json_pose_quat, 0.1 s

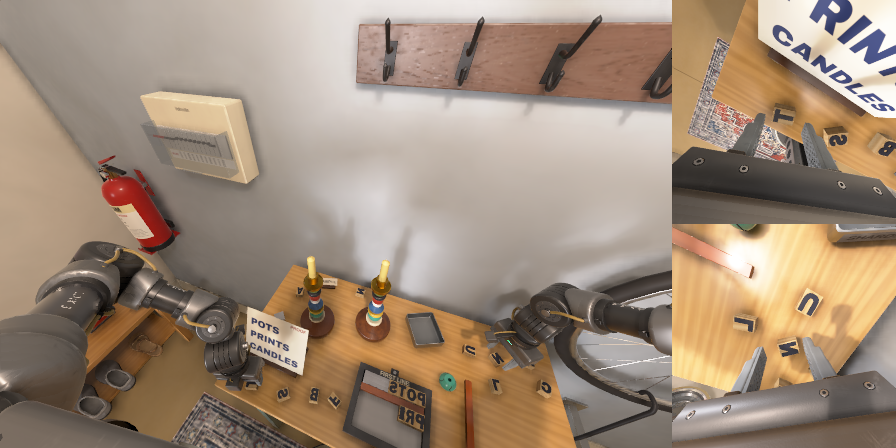R 494 -418 68, -1 0 -100, 90 44 -1, 52. L 290 302 55, 0 0 -100, 15 -99 0, 52. Base. Camera 133 16 823, 75 15 -65, 19 -98 0
{"right": {"position": [0.494, -0.418, 0.068], "rotation": [0.003, -0.529, -0.849, 0.004], "gripper": 0.052}, "left": {"position": [0.290, 0.302, 0.055], "rotation": [0.002, 0.997, 0.073, 0.001], "gripper": 0.052}, "base": [0.000, 0.000, 0.000]}

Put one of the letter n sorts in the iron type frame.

{"right": {"position": [0.504, -0.434, 0.060], "rotation": [0.003, -0.515, -0.857, 0.004]}, "left": {"position": [0.290, 0.302, 0.054]}}
